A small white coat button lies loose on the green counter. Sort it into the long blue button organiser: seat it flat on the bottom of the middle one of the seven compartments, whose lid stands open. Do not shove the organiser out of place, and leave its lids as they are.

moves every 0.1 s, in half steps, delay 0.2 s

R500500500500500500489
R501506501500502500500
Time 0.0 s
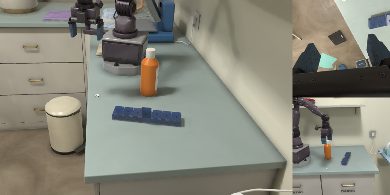C531 R447600518500600500598500482094e470519582

R504518504501506499485
R507536507503514497500
R510556510503522497488
R514574515504528499500
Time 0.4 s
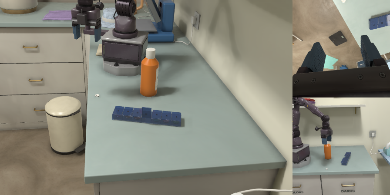C531 R448602519501600501598499479072e470519582

R516584517506532497489
R516590517507534496500
R515594516506536495482
R515594516504536496500
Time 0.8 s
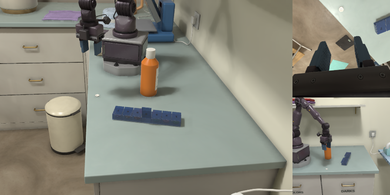C531 R451618522503600504591499459049e468521576

R515594516506536497500
R515594516506534497500
R514592515504534496500
R512586510504532496500
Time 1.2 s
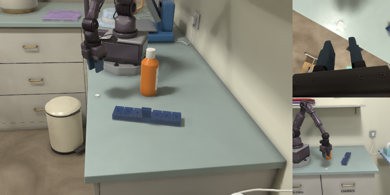C531 R454639525507599507577499436031e466528565

R510578507506530497500
R506560503503524497500
R504540502501516499500
R501522501501508499500
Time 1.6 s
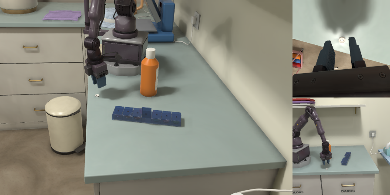C531 R456657527512599509560500420031e463539553

hold
hold
hold
hold
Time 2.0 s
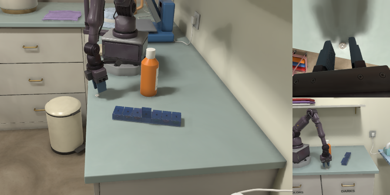C531 R457661527513599509555500417031e461543550

R500508500500500500494
R500518500
R500526500
R499528501
R499522501
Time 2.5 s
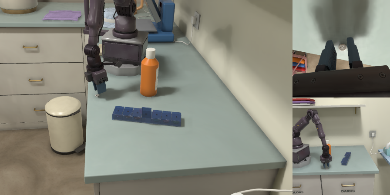C531 R457663528513599509555500417025e460544549

R500516500
hold
hold
hold
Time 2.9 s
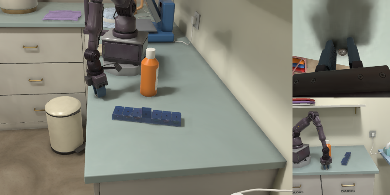C531 R457668528513599509555500417025e459548546

R500500500500500500497
hold
R500500500500500500497
hold
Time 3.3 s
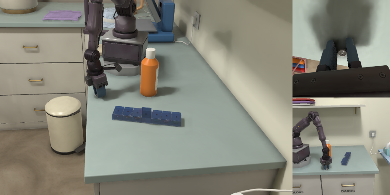C531 R457668528513599509555500417022e459548546

R500500500500500500497
hold
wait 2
R504488496
R512476492500504497500
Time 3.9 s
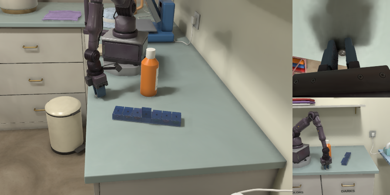C531 R457668528513599509555500417018e459548546

R527468480502512490500
R545464466502520484500
R562464452502524482500
R574468444502528479500
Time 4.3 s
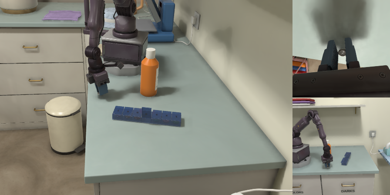C531 R461662524518598508550498414018e460546548

R579474441502530476500
R579480441502530476500
R578484440502528476497
R577486438502528476500
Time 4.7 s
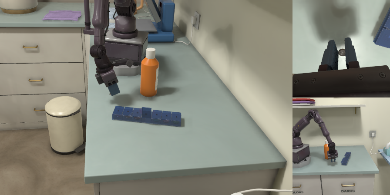C531 R476656513535594504531493405017e463545548

R580488439502530476500
R578492437501530477500
R575496440501530477500
R571498441501528477500
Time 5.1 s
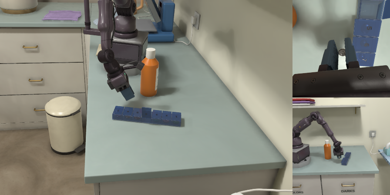C531 R493653500550586497508492401017e464549544

R562502447501524480500
R551506458502520484500
R533512471500512492500
R520514481499506496500
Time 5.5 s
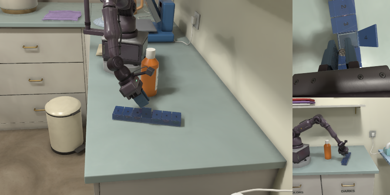C531 R508653488562578487488493401017e466556540

R510510490
hold
hold
hold
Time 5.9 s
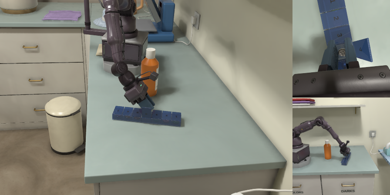C531 R512655484563576485484494402017e468560538

R497510500
R497522500500498500500
R497526500
R499522499
R499520499
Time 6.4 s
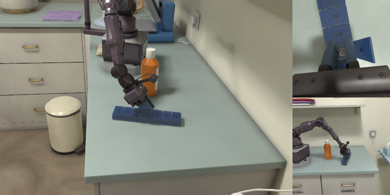C531 R511658484564576485484494401017e467562537

R500518500
R500510500
hold
hold
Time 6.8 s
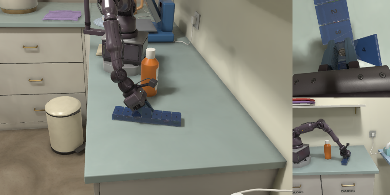C531 R511662484564576485485494401017e467566536

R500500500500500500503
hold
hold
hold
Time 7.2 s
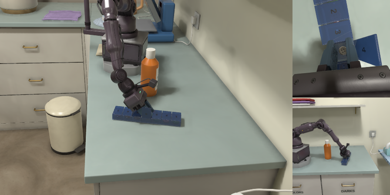C531 R511662484564576485484494401020e467566536

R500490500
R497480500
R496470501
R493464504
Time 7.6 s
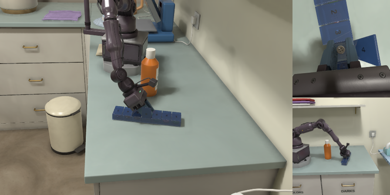C531 R511661484564576485484494401020e467566536

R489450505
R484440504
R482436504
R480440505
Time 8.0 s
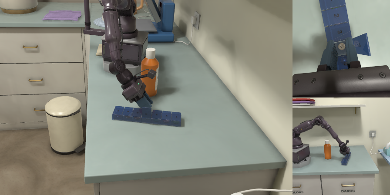C531 R509652485563576485484493401020e466559538

R482454504
R487472504501500501540
R494488503501500501540
R500496500500500500540
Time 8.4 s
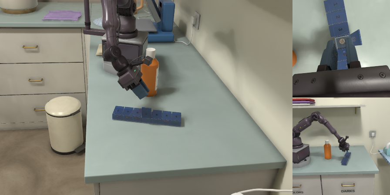C531 R505641486563576485484494401020e466550544

R500500500500500500540
R500500500500500500534
hold
hold
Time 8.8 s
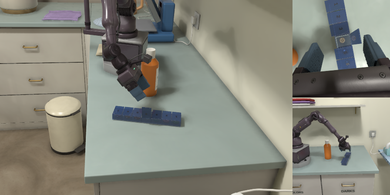C531 R505640486563576485484494401091e466548544

hold
hold
hold
hold
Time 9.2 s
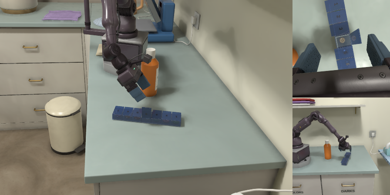C531 R505640486563576485484494401094e466548545

hold
hold
hold
hold
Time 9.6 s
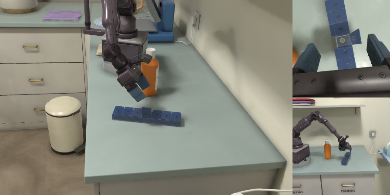C531 R505640486563576485484494401094e466548544

done
